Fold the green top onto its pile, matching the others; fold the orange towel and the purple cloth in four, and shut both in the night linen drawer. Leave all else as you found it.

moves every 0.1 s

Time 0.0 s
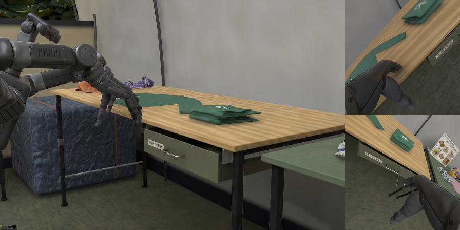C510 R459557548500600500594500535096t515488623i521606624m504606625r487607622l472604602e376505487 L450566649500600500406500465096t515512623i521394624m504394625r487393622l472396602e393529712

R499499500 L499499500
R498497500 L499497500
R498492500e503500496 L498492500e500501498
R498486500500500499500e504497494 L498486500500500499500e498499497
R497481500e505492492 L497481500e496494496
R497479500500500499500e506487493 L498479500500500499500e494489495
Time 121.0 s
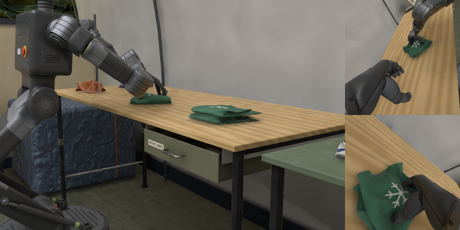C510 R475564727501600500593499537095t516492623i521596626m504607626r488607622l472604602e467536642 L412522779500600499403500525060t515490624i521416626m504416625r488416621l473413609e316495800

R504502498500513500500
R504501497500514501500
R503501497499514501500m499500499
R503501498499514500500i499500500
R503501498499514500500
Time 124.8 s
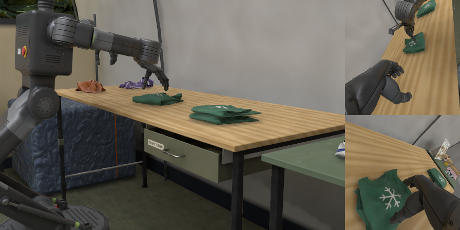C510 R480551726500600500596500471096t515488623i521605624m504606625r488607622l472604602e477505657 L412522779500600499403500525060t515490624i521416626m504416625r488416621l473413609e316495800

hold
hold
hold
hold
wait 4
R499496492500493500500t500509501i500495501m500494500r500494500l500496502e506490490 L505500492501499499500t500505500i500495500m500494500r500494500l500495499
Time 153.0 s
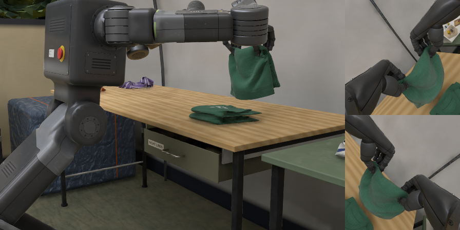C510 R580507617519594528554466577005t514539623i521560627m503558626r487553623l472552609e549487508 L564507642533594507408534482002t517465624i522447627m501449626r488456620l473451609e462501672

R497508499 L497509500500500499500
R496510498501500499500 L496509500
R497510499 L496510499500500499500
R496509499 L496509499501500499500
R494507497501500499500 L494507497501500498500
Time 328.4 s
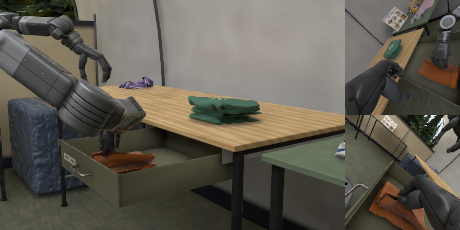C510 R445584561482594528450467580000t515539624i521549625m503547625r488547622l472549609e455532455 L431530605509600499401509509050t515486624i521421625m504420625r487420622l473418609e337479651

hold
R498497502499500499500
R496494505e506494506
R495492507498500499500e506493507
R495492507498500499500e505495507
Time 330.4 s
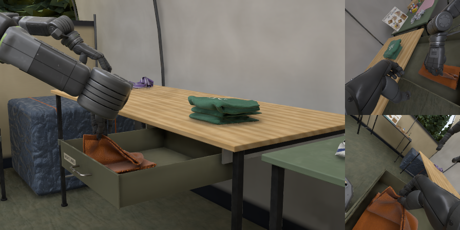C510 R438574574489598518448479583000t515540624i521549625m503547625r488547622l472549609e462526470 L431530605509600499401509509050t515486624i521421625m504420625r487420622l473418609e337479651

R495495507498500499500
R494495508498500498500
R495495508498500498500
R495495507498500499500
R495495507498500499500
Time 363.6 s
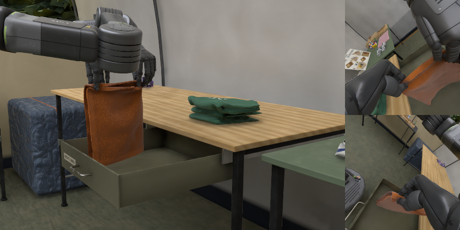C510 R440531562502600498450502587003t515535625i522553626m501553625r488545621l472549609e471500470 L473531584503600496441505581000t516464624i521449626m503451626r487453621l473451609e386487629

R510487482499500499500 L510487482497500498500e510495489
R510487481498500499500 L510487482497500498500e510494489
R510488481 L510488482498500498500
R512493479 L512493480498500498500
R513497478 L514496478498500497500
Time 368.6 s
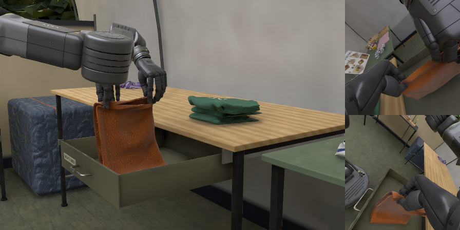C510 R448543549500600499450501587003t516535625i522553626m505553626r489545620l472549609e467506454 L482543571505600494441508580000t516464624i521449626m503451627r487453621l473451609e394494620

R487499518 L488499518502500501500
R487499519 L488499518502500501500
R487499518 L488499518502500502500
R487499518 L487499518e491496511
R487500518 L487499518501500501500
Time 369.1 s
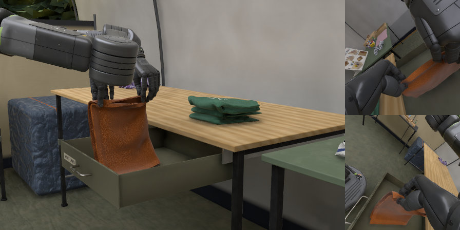C510 R443543558500600499450501587003t516535625i522553626m505553626r489545620l472549609e468507464 L476544579503600496441505580000t516464624i521449626m503451627r487453621l473451609e389493626

R488500518 L487499518502500501500
R488499518e502499519 L488500517
R487499518 L488499517502500501500
R488499516 L488500517502500502500
R492499510 L492499511
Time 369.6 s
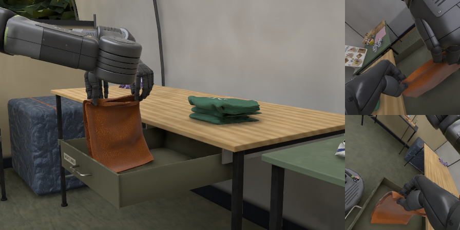C510 R436544568500600499450501587003t516535625i522553626m505553626r489544620l472549609e469508475 L470544589501600500441501581000t516464624i521449626m503451626r487453621l473451609e383492632

R497499504 L497499504
hold
hold
hold
hold
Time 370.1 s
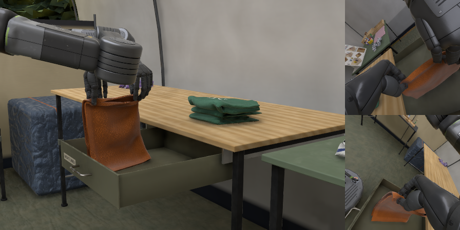C510 R436544569500600499450501587003t516535625i522553626m505553626r489544620l472549609e469508476 L469544590500600500441500581000t516464624i521449626m503451626r487453621l473451609e383492632

hold
hold
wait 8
R501493495500500501500 L502494496499500500500
R504488491499500501500 L504490492
R506485489499500501500 L506487490498500501500
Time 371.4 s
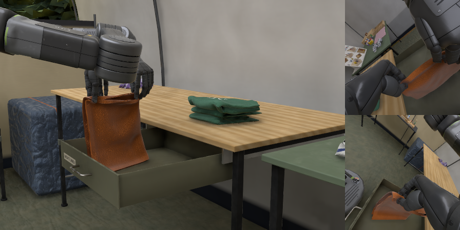C510 R437541567499600499450501587003t516535625i522553626m505553626r489544620l472549609e469507474 L470542588500600499441501581000t516464624i521449626m503451626r487453621l473451609e384491631

R506485488499500501500 L507487490498500501500
R507485489499500501500 L507487490
R506485490498500501500 L506487490498501500500
R506486489498500502500 L506487491498501501500
R506486489 L507488490498500501500
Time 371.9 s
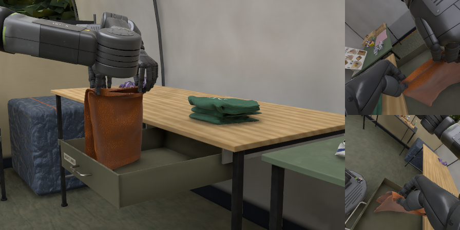C510 R441534561496600497450501587003t516535625i522553626m505553626r489544620l472549609e470503469 L474536583498600495442503581000t516464624i521449626m503451626r487453621l473451609e388490627

R507489487499500501500 L508491488498500500500e510494490
R508491485498500500500 L508493486e510496489
R509493484498500500500 L509494484498500499500e510499488
R509493484 L509494485498500499500
R509495483498500501500 L509496484498500500500
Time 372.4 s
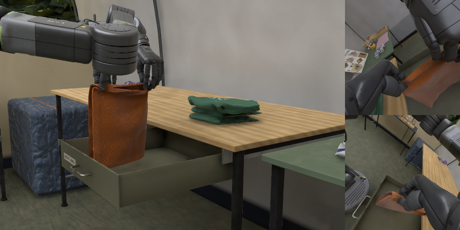C510 R446530554496600495450502587003t516535625i522553626m505553626r489545620l472549609e469501463 L479533576498600492442506581000t516464624i521449626m503451626r487453621l473451609e393488621

R509494484 L509495484498500500500
R509493484498500500500 L509495484498500499500
R508493484498500500500 L509495485498500499500
R508493484 L509494485498500499500
R508494484e497493487 L509495485498500499500
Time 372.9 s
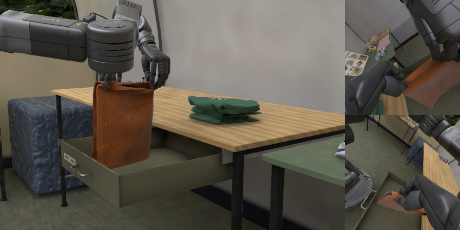C510 R451527545495600493450504587003t516535625i522553626m505553626r489545620l472549609e468499456 L485531567499599488442509581000t516464624i521449626m503451627r487453621l473451609e399489614

R509497484499500500500 L509497485498500499500
R508500485 L508500486498500499500
R508502485 L508502486
R508502485 L508502486499500499500
R508502485 L508501485499500498500
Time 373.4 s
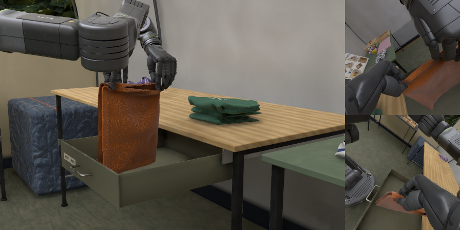C510 R456528538495600492450504586003t516535625i522553626m505553626r489545620l472549609e466498448 L489531559500599485442512581000t516464624i521449626m503451627r487453621l473451609e403490606

R507502486 L508502487498500498500
R504506492 L504507493e504502490
R500512499500500500500 L500512500
R497515503500500501500 L497514504
R496515504501500501500 L496514505
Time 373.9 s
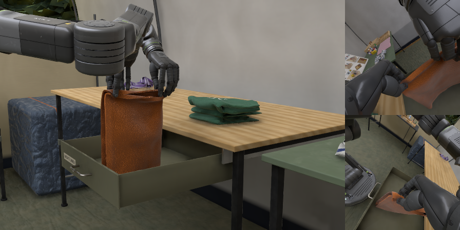C510 R458533534494600492450503586003t516535625i522553626m505553626r489545620l472549609e464500445 L492537556501599483442514580000t516464624i521449626m503451627r487453621l473451609e404492603

R494512507 L494512508501500500500
R491510511501500500500 L492510511502500501500
R489509514501500500500 L490508514502500501500
R489509515501500501500 L490508515502500501500
R489509514502501501500 L490508514502500501500
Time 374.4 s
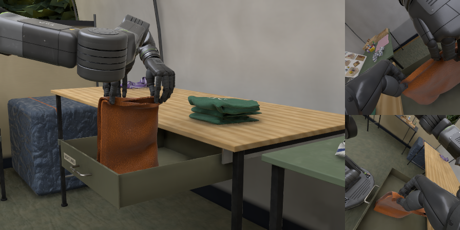C510 R455539540493600494450501586003t516535625i522553626m505553626r489545620l472549609e465503448 L488542562500599486442511581000t516464624i521449626m503451627r487453621l473451609e402495608

R489508514 L490508514502500502500
R488505515501500500500 L489505516502500502500
R487502518e505501516 L488502517502500501500
R487500519 L487500519502500501500
R486499519 L487499519502500501500
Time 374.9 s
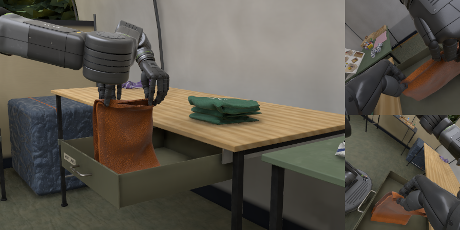C510 R449541549492600496450500587003t516535625i522553626m505553626r489545620l472549609e467505454 L482545571497599489442507581000t516464624i521449626m503451626r487453621l473451609e398496615

R487499518 L487499519502500501500e490495515
R486499518 L487499518502500501500
R486500519 L487499518502500501500
R486500519 L487499519502500502500
R487500519 L487499520
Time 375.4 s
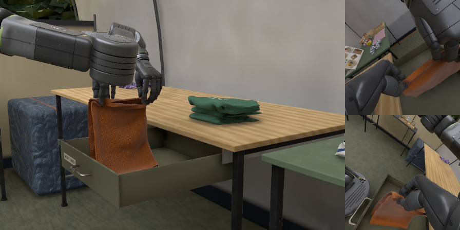C510 R443542558492600496450500587003t516535625i522553626m505553626r489545620l472549609e468507464 L476545580495600493441503581000t516464624i521449626m503451626r487453621l473451609e393494622

R487499519 L488499518502500501500
R486499519 L487500518502500501500
R487499517 L488499517502500501500
R491499511 L491499512
hold
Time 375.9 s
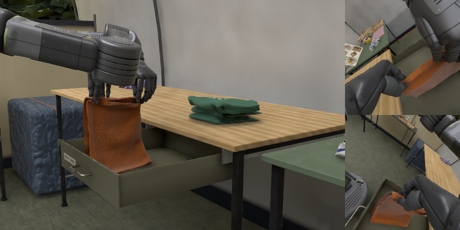C510 R438542565492600496450500587003t516535625i522553626m505553626r489545620l472549609e469508472 L472546587493600495441500581000t516464624i521449626m503451626r487453621l473451609e388494627

hold
R498499500
hold
hold
hold
hold
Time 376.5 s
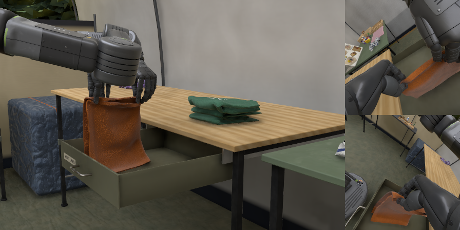C510 R438542565492600496450500587003t516535625i522553626m505553626r489545620l472549609e469508473 L472546587493600495441500581000t516464624i521449626m503451626r487453621l473451609e388494627

hold
hold
hold
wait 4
R495503505 L496503505
R492507510 L492507511
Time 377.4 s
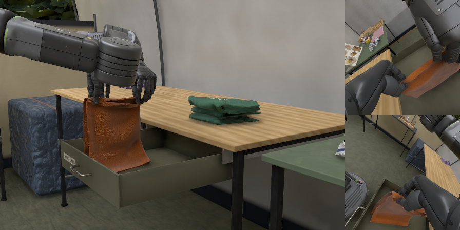C510 R438542566492600496450499587003t516535625i522553626m505553626r489545620l472549609e469508473 L471546588493600495441500581000t516464624i521449626m503451626r487453621l473451609e387494628

R490510514 L490509515e492502508
R490509514 L490508514
R489509513 L491508513
R490510513500500499500e499502514 L491509513
R490510513 L491509513
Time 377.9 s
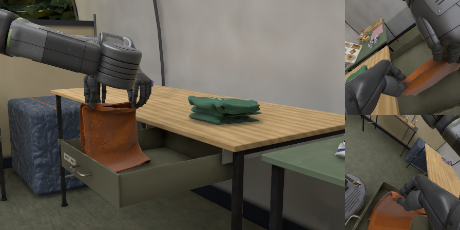C510 R433548573492600496450500587003t516535625i522553626m505553626r489545620l472549609e468511481 L467551595493600495441500581000t516464624i521449626m503451626r487453621l473451609e383496632

R490509513 L490508514501500500500
R490510513 L490509513
R490510513 L491509513
R489510513501500500500 L491509513
R490509513 L491508514501500501500
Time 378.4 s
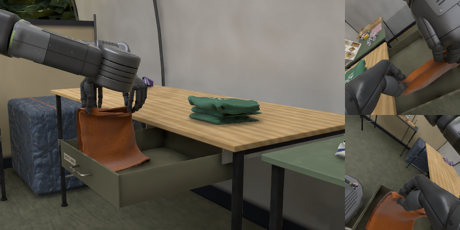C510 R429553580493600496450500587003t516535625i522553626m505553626r489545620l472549609e467513488 L462556602493600496441500581000t516464624i521449626m503451626r487453621l473451609e378499635

R490509513501500500500 L490508513
R490509513502500500500 L490508513502500501500
R490509513 L491508513
R490509513502500501500 L491508513502500500500
R490509513 L491508514502500500500e494500504
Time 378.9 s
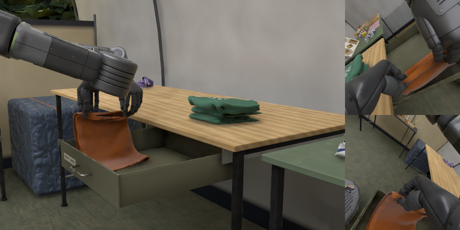C510 R424558587492600499450497587003t516535625i522553626m505553626r489545620l472549609e464517494 L458561609492600498441497581000t516464624i521449626m503451626r487453621l473451609e374501638

R490509513 L491508513
R490509513502500500500i496473486 L491508513501500501500
R491509512 L491508512501500501500
R494506507 L494504508
L498501502501500500500
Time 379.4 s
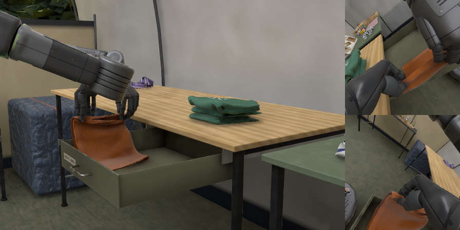C510 R420563594492600501450495586003t516535625i522553626m505553626r489545620l472549609e461520500 L453565615491600500441495581000t516464624i521449626m503451626r487453621l473451609e370502640

hold
hold
hold
hold
R502500494 L502499495500500499500
R506501489499500500500 L505500491499500499500
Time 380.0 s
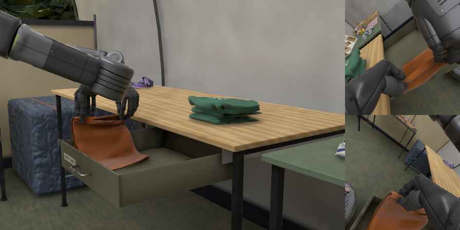C510 R420563594492600501450495586003t516535625i522553626m505553626r489545620l472549609e461520499 L453566615491600500441495581000t516464624i521449626m503451626r487453621l473451609e371502639

R508502486498500499500 L507502488498500499500
R507502487498499499500 L507502488498499498500
R507502487498499499500 L506502489498499498500
R507501487498499499500 L506502490
R507503487 L506503490499500499500
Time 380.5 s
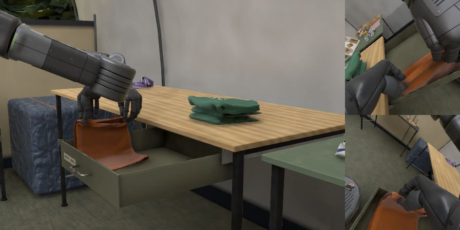C510 R424565587493600497449499586003t516535625i522553626m505553626r489545620l472549609e463520494 L457567609494600496440499580000t516464624i521449626m503451626r487453621l473451609e373505637

R506504488 L506503489500499499500
R506505488500499499500e503499489 L506503489
R506504488e503498489 L506503490501499499500
R506504488e502500489 L505504491
R506505488e501501488 L505504490
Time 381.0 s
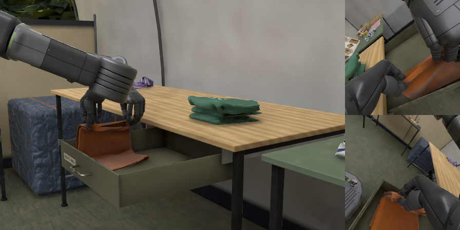C510 R428567581495600497448499585003t516535625i522553626m505553626r489545620l472549609e464520487 L461569604495600497439500580000t516464624i521449626m503451626r487453621l473451609e376506635

R506505488500499500500 L505504490500499499500
R506505488500499499500 L505504490e506500495
R505507490 L504506491501499499500
R504509490500499499500 L505507493
R504509491 L504509493
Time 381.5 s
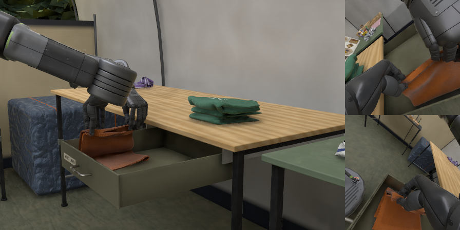C510 R432571576496600498447500585003t516535625i522553626m505553626r489545620l472549609e464521482 L464573600496600497438500579000t516464624i521449626m503451626r487453621l473451609e379507633

R504509491 L504508493500499499500
R504509491 L503507493
R504509491501499499500 L503508494501499499500
R504509491 L504508494
R504510491 L504509493501499500500
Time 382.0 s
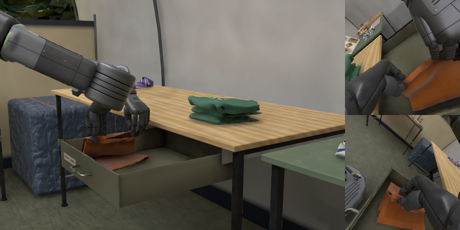C510 R434576571496600499446499584003t516535625i522553626m505553626r489545621l472549609e464523477 L466578596497600498437500578000t516464624i521449626m503451626r487453621l473451609e381510630

R503511492500499499500 L503510494501499499500
R503513493 L502511496
R502515494500499499500 L501511497501499499500
R502515494 L501512496501499499500
R502515494501499499500 L501512497
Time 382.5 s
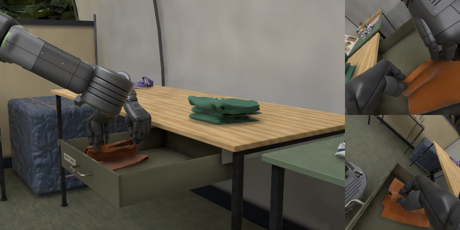C510 R436583568497600499444499583003t516535625i522553626m505553626r489545621l472549609e462525474 L467584594498600499436499577000t516464624i521449626m503451626r487453621l473451609e382513627

R502513495 L502511497501499498500
R501508496500500499500 L501506498
L500502499
L500499500500500500500
hold
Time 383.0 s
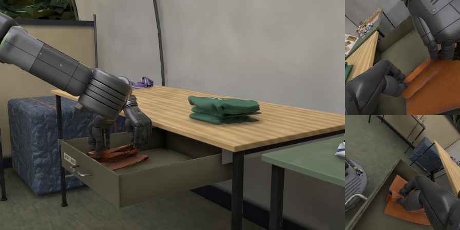C510 R437587567499600500444499583003t516535625i522553626m505553626r489545621l472549609e462527472 L468588593499600500435500576000t516464624i521449626m503451627r487453621l473451609e383515626

L499498501
hold
R497497503 L498496504
R494494507 L496492508e497494507
R492491510 L493489511e494492510
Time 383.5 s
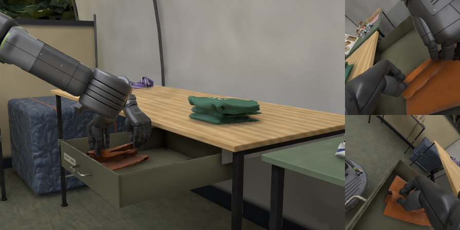C510 R437586568499600500444499583003t516535625i522553626m505553626r489545621l472549609e462527474 L467587594499600500435499576000t516464624i521449626m503451627r487453621l473451609e382515627

R492489511 L492489513e492493510
R492489512 L492489513499500500500e492494509
R492489512499499500500 L492489513
R492489511 L492489513
R492489511 L492488513500499500500
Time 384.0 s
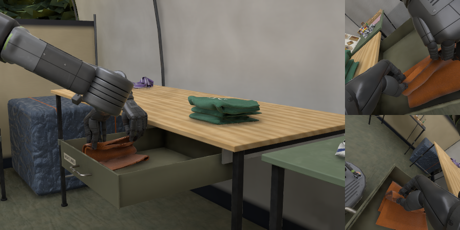C510 R433582573498600499443500582003t516535625i522553626m505553626r489545621l472549609e462526480 L464583599499600499435500576000t516464624i521449626m503451627r487453621l473451609e377511632

R491489511 L492488512
R492488511 L492488512
R492488511 L493488512
R492488511 L493487511499500501500
R491488511e502493514 L493487510
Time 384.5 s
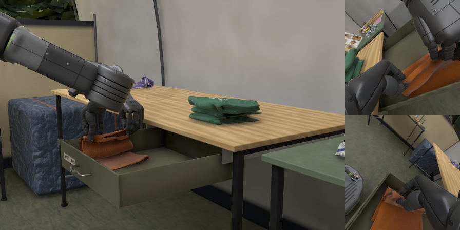C510 R430577579498600499443500582003t516535625i522553626m505553626r489545621l472549609e462525486 L460578605499600499435500576000t516464624i521449626m503451627r487453621l473451609e373509636

R492488510499501500500 L493488511
R492488510 L493488511500501500500
R492487510 L493488511
R492487511500500501500 L493487511
R492488511 L493487511
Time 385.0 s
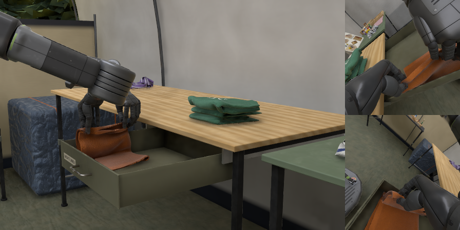C510 R426571585498600498444500583003t516535625i522553626m505553626r489545621l472549609e463522493 L456572611498600498435500576000t516464624i521449626m503451627r487453621l473451609e369507640

hold
R499500498 L500500500
R504507491500499499500 L503506494
R505509488 L505508491500499500500
R505509489 L505508491
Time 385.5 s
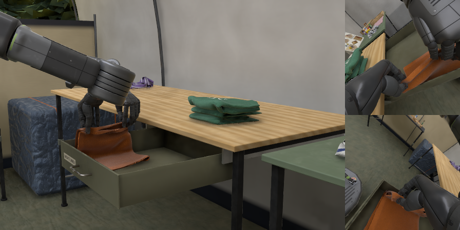C510 R426572584498600498443500582003t516535625i522553626m505553626r489545621l472549609e463522492 L456572611498600498435501576000t516464624i521449626m503451626r487453621l473451609e369507639

R505509489500499500500 L504508492501499500500e506502495
R505510489 L504508492501499499500e506500496
R505510489 L505507492501499499500e506503495
R505510489500499499500 L505508492501499499500e506505495
R506511489501499499500 L506509491
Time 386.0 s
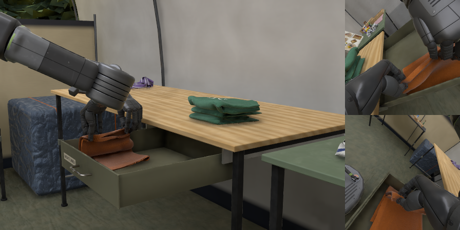C510 R429576580498600499442500581003t516535625i522553626m505553626r489545621l472549609e463524486 L459577607499600498434500575000t516464624i521449626m503451627r487453621l473451609e372509637

R506512488 L505510490
R506512488500500499500 L506510489501499499500
R505511488 L506510490
R505512488500500499500 L506510490
R506512488 L506510490501500499500
